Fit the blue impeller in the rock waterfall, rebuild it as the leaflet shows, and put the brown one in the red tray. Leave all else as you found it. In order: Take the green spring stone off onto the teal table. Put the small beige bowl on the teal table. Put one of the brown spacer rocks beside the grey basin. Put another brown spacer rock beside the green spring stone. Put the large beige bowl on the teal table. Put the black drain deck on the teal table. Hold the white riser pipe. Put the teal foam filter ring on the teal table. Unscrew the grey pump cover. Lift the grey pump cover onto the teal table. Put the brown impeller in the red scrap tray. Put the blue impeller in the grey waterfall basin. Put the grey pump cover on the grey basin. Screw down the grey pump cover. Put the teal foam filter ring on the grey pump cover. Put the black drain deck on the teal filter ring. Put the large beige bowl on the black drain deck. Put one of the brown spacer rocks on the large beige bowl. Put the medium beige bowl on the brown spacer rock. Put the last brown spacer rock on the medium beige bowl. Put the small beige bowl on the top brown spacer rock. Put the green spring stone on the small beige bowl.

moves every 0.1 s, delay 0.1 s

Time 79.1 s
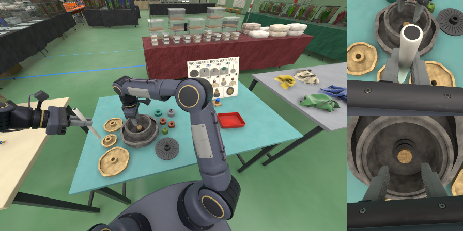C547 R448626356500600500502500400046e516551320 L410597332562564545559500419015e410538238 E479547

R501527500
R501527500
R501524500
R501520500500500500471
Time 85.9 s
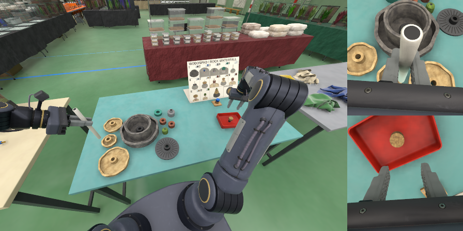C547 R592624387501600509403498523045e564545310 L410596332562564545559500419015e409539238 E479547

R490500554507489498500
R489501554508488498500
R490503551509488499500
R493510538508490499500
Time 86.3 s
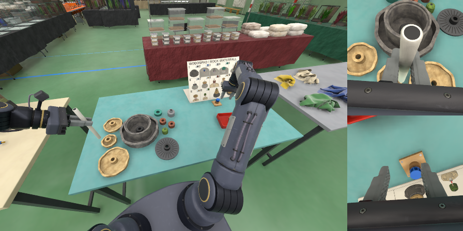C547 R587624410500598519400499506045e563554323 L410597332562564545559500419015e409538238 E479547

R495516524506492499500
R498511510
hold
R500499499
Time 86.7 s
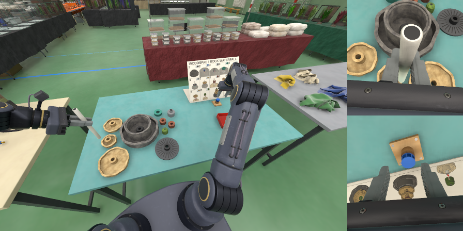C547 R586629419499597526400500497045e563561330 L410596332562564545559500419015e409538238 E479547

hold
R499501500
R497507505
R495514511
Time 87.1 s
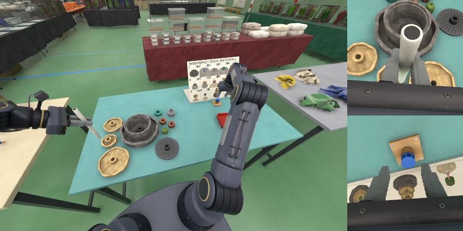C547 R586630419499597526400500497045e563561330 L410596332562564545559500419015e409538238 E479547

R496520511
R498523508
R500522505
R500518504
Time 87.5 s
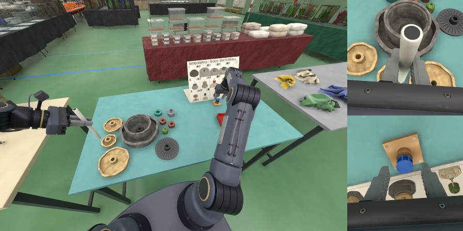C547 R584639424499597525400500497045e563566334 L410596332562564545559500419015e409538238 E479547

R500510502
hold
hold
R500499498500500500473
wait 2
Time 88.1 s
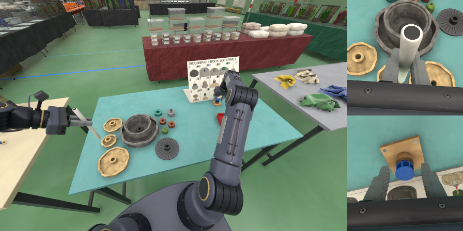C547 R584643425499597525400500497045e563569336 L410596332562564545559500419015e409538238 E479547

hold
hold
hold
R500498499
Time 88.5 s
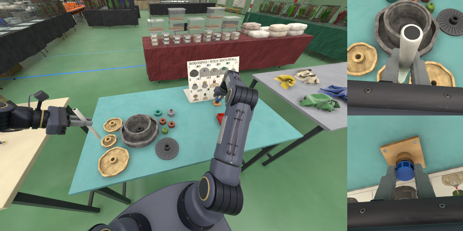C547 R584643425499597525400500497025e563569336 L410596332562564545559500419015e409538238 E479547

R500493499500500500492
R500487499
R500483499
R500480499
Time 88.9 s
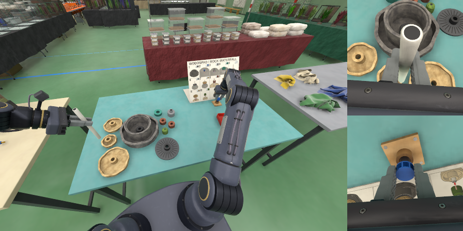C547 R584638425499597525400500497025e563568336 L410596332562564545559500419015e409538238 E479547

R499469499501497500500
R497459498501494500500
R488456493500491500500
R476461488500490500500
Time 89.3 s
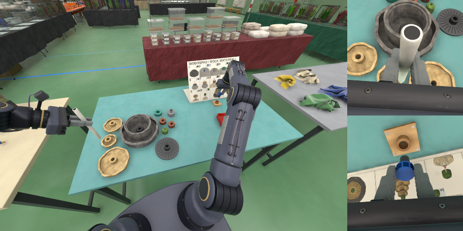C547 R582624424497597526401500489025e562564333 L410596332562564545559500419015e409538238 E479547

R462476482500490500500
R454491477499491500500
R450498474499491500500
R450499474500491500500
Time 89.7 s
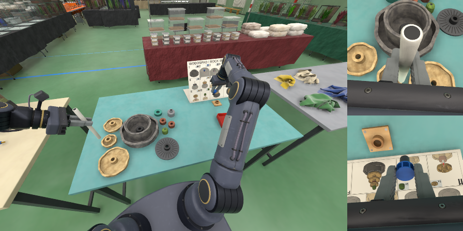C547 R565618415494597525403500476025e557552323 L410597332562564545559500419015e409538238 E479547

R449499474500491500500
R450499474500491500500
R451499474500491501500
R451499475500491501500
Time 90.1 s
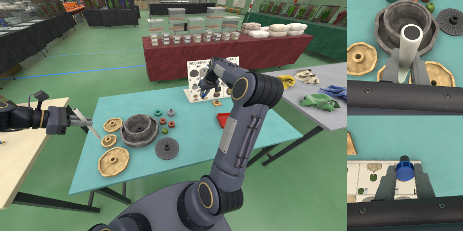C547 R544618405491596524407500463025e554544314 L410597332562564545559500419015e409538238 E479547

R450498475500491500500
R449499475499492500500
R450499474499492500500
R450499474500491500500
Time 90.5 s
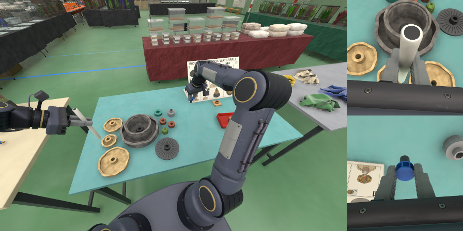C547 R525618396488597523411500454025e552541309 L410597332562564545559500419015e409538238 E479547

R450499474500491501500
R450499474500491501500
R451499475500491500500
R450499475500491500500
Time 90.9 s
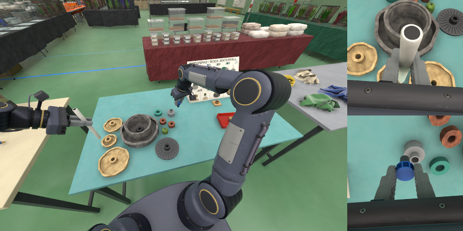C547 R501618384485597521419500441025e548539306 L410597332562564545559500419015e410538238 E479547

R450499474500491500500
R450499474500491500500
R452499475500491500500
R450499474500491501500
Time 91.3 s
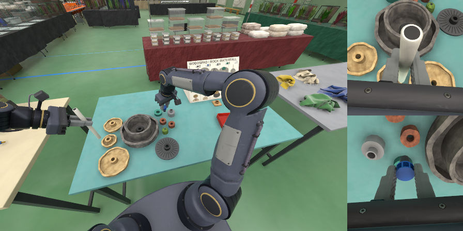C547 R483618375483597519427501432025e543539306 L410597332562564545559500419015e410538238 E479547

R450499474500491501500
R451499475500491501500
R452500475500491500500
R454501476500491500500
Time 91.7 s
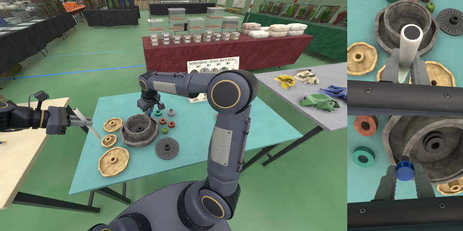C547 R462618364480597517436500423025e534539307 L410597332562564545559500419015e410538238 E479547

R463506480500492500500
R474511486500494501500
R488509493500497501500
hold
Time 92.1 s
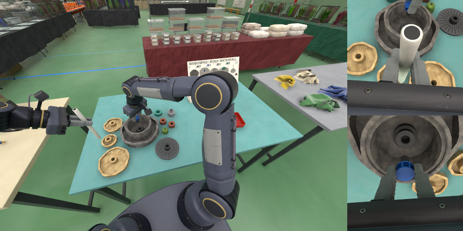C547 R447621357478597514444500417025e525542309 L410597332562564545559500419015e410538238 E479547

hold
hold
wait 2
R502499500
hold
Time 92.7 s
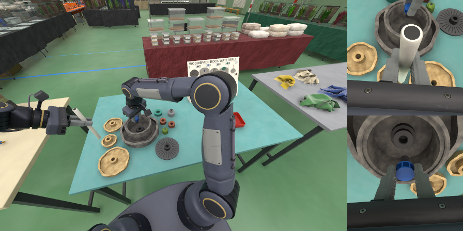C547 R447621357478597514444500417025e525542309 L410597332562564545559500419015e410538238 E479547

hold
hold
R502516500
R502531499
R502534499
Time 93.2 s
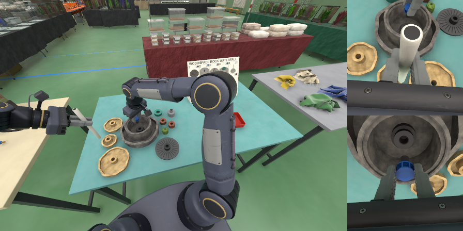C547 R448623357478597514444500417025e524542310 L410597332562564545559500419015e410538238 E479547

R501527499
R501519499
R501513500
R501509500
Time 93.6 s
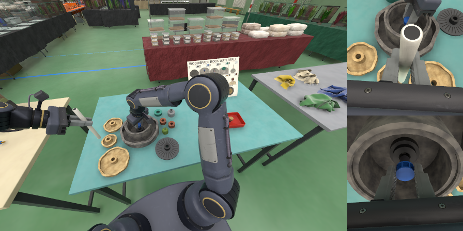C547 R448636357478597514444500417025e521544313 L410597332562564545559500419015e410538238 E479547

R501509499
R501510499
R501509499500500500520
R501505500
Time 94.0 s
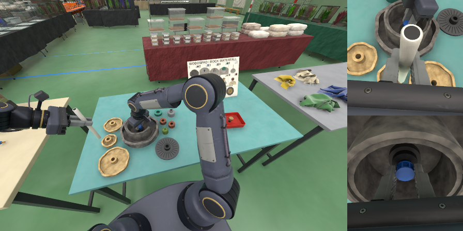C547 R448640357478597514444500417025e520545314 L410597332562564545559500419015e410538238 E479547

hold
hold
hold
R501499499
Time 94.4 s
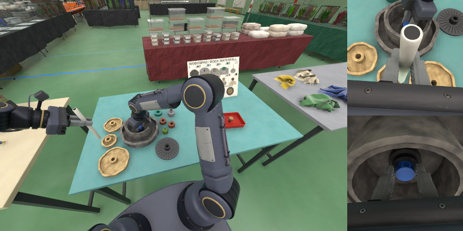C547 R448642357478597514444500417044e520546314 L410597332562564545559500419015e410538238 E479547

R501496499
R501483499500499500500
R502468500500497499500
R507460503500491497500
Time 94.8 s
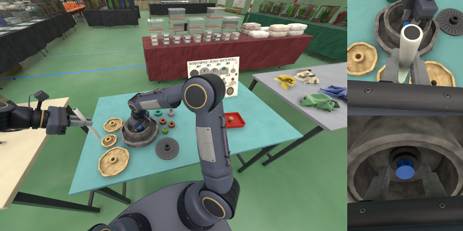C547 R448637357478597514445500416045e522544313 L410597332562564545559500419015e410538238 E479547

R514461509500484495506
R526474519499480495500
R536489527499480494511
R541498531499482494500
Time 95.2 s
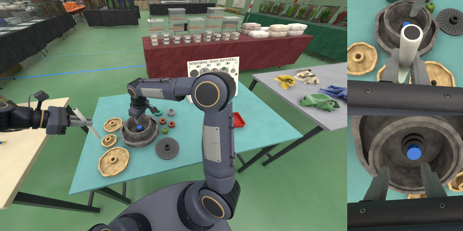C547 R454624361482598510463502407045e527544314 L410597332562564545559500419015e410538238 E479547

R541499531499482495507
R542500531499482495500
R542500531500482495505
R541500531500482494500
